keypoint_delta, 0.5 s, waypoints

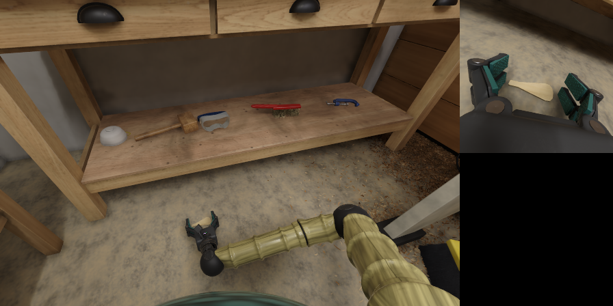R -130 836 478, -30 33 89, 95 -2 33, 100. Base. Head -2 42. Camera 868, 0 67 74, 100 0 0

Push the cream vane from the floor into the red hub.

R500461506539526500459518480 B500500500
